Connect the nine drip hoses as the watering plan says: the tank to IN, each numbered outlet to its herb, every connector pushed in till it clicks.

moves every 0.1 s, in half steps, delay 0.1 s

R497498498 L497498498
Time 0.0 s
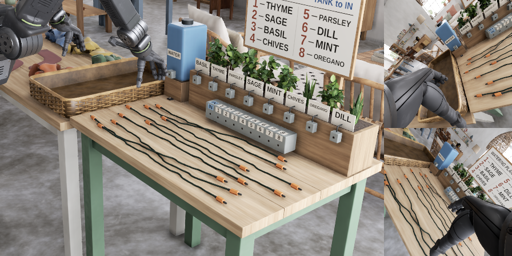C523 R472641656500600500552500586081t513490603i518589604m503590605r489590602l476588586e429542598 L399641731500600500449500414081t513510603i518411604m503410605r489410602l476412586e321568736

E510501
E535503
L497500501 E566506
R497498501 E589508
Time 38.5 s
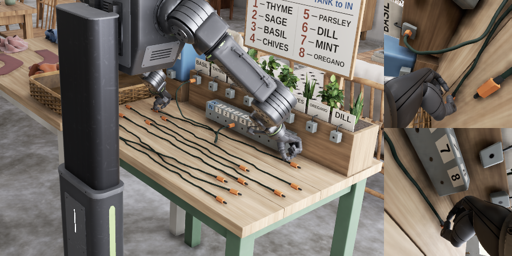C523 R591709660527591470573500568000t515530589i515549590m506536561r492534554l482533549e560631590 L475709766468591525438500422004t515473590i515448591m506464562r492466556l482467550e417618735

R498518499m500500501r500500501 L498516499
R498514499 L498514499
R498510499 L498510499
R498506499 L500506497
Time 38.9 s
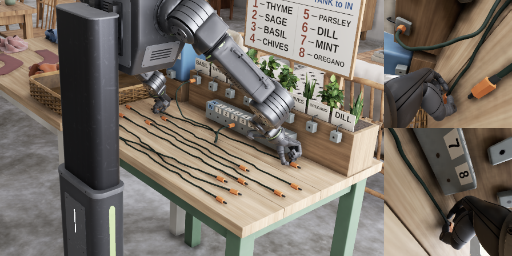C523 R591712660528591470573500568005t514526590i515552592m506536562r492534555l482533550e558633591 L475712766467591525439500421005t515473590i515448592m505464562r492466556l482467550e418620734

hold
hold
Rt500504500i500498500 Lt500497500i500502500
Rt500506500i500496500 L501502498500500500500t500495500i500504500
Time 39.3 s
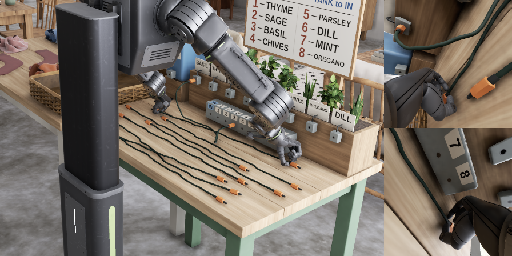C523 R591712660528591470573500568005t514527590i515552591m506536562r492534555l482533550e558633591 L475712766468591525439500421005t515473590i515448591m505464562r492466556l482467550e419620734

hold
R500502497500500500500i501496501 Li500504501
Rt501497500i500500501 Lt500498501i500504501
Rt502506496i502493497m500500499r500500499 Lt500499499i500503499r500500499
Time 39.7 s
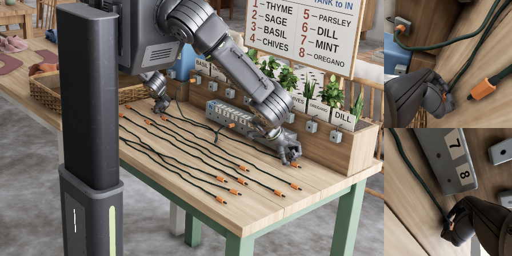C523 R591712660528591471573500568000t514531591i515549591m506536562r492534555l482533550e558633591 L475712767468591525439500421000t515469590i515451591m505464562r492466556l482467550e419620734

Rt503516490i503485490m500500497r500500497l501500498 Lt501489493i502511493m500500498r500500498l500500498
R498502496t503521486i504481486 Lt503481487i504518487m500500497r500500497l501500498
R498500496m500500497 L498500496t503479486i503519486l501500498
R498494496m500500497r500500498l500500498 L498496496i501518488m500500497r500500498l501499498
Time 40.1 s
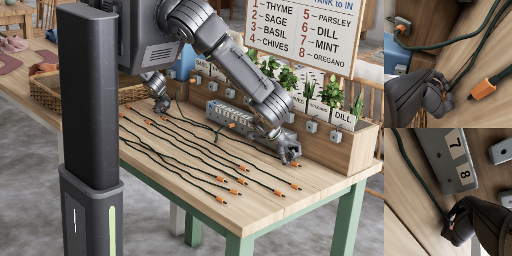C523 R591713660528591471573500569000t515533589i516547590m506536559r492534553l482533548e558633591 L475712767468591525439500421000t515467589i517453590m505464560r492466554l482467549e419620734

R500486497r500500498 L500486497t503481487i503518488r500500498
R496474499t502516491i503485491m500500497r500500498l500500498 L503474497t503484490i503516490m500500497r500500498l500500498
R490466502t502511494i502488494r500500498l501501498 L505464494t502488494i502512494r500500498l500500498
R480454504t501509496i501491496m500500497r500500498 L510454488t502491496i502509496m500500497r500500498
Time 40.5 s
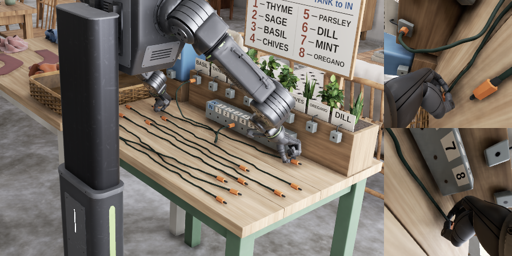C523 R591710660528591470573500569000t515533589i516547590m506537556r492534551l482533546e559632590 L475710766468591525439500421000t514467589i516453590m505464557r492466551l482467546e418619735

R476450506t501509495i501490495r500500498l500500498 L516448485t502491495i502510495r500500498l500500498
R482462506t502511494m500501498r500501498l500500498 L512462486t502489494i501511494m500500498r500500498
Rt502513492i502487492 Lt502487492i498512493m500499498r500499498l500499498
R498494499t502512493i500488493l500501499 L501494498
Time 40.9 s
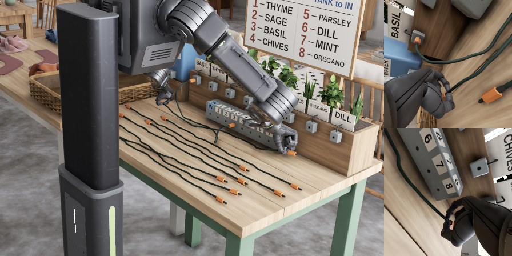C523 R588702661528591471573500569000t515533590i519547591m506537553r492534548l482534543e560631588 L477702764468591525439500421000t514467590i516453591m505463554r492466549l482466544e416616736

Rt501510495i499491495r499501499 Lt503490495i502510495
Lr499499499l500499499
Rr500501499l500501500
Lr500499499
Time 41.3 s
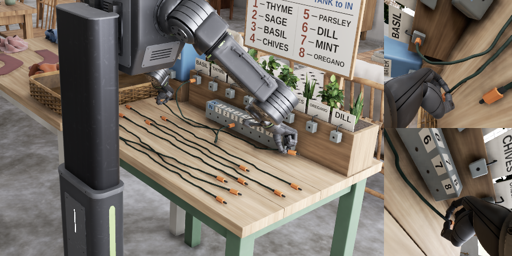C523 R588702661528591470573500568000t515533590i519547591m506538553r491535547l482535543e560631588 L478702764468591525439500421000t513468590i516453591m505463553r491465547l482465543e416616736

hold
R498496496 L501498496
R489488482500492500500 L509490487500508500500
R479478466497486500500e516478461 L518480476500518503500e503488508
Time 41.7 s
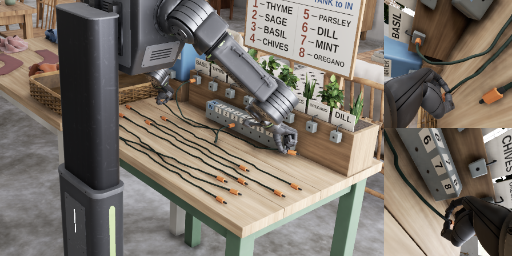C523 R587702661528591470573500569000t515533590i520547591m506538553r492536547l482535543e560631588 L478702764468591525439500421000t513468590i516453591m505463553r492464547l482465542e416616736

R471466454496476502500 L527470463500530506500
R472460450493470502500t502512493i498489493 L534464455499538507500
R477458456493464502500t502514491i498487492 L539460449499544507500
R486462464493462502500t503516490i500485490 L542460446499544507500
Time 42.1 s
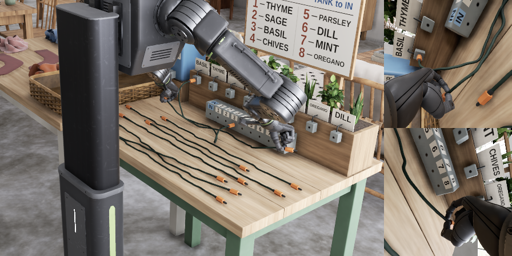C523 R583696653532591472561502579000t514533590i518547591m506538553r492536547l482535543e563626579 L483697758470590531425497434000t513468590i516453591m505463553r492464547l482465542e416614737

R492464472493462502500t504518488i503483488 L547466440499544507500
R500470476493462502500t504520486i503481486 L551472435498544509500t503489494i502510494
R505474476493462502500t505521485i505480485r499501500 L556478432496546507500
R513476476493462502500i505480485 L557484428496546507500e537504506
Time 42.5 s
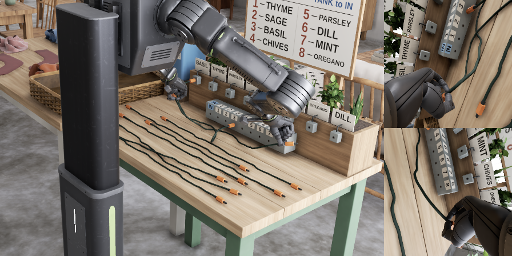C523 R582690649537590477540507591000t513533590i516547591m506538553r492536547l482535543e566618570 L492691747475589538410493458000t513468590i516453591m505463553r492464547l482465542e417612739

R515478476493462502500t504519487i504482487 L562490422498546506500e547508504
R518482476493462502500t504517489i504484489 L565496416499544507500e558516500
R521484476493462502500t504515491i503485491 L570502410499544507500e566522497
R524486476493462502500t503513492i503487492 L574506408499544507500e573524492
